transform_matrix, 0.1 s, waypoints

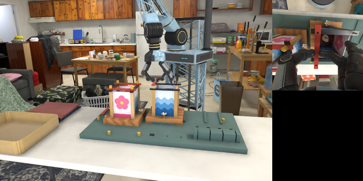R 641 238 238, -1 4 -100, -46 89 4, 8, tips 0 -19 159, 30 96 176, 0 12 160, -30 95 176. Base. Camera 1642 989 542, -71 -64 -27, -66 75 -3
matrix: -0.888 -0.461 -0.008 0.641 -0.460 0.887 0.040 0.238 -0.012 0.039 -0.999 0.238; gripper: 0.008; thumb: 0.000 -0.019 0.159; index: 0.030 0.096 0.176; middle: 0.000 0.012 0.160; ring: -0.030 0.095 0.176
base: 0.000 0.000 0.000

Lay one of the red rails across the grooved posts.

matrix: -0.883 -0.469 -0.007 0.641 -0.469 0.882 0.040 0.237 -0.013 0.038 -0.999 0.231; gripper: 0.000; thumb: 0.000 -0.013 0.156; index: 0.030 0.095 0.177; middle: 0.000 0.003 0.155; ring: -0.030 0.096 0.175
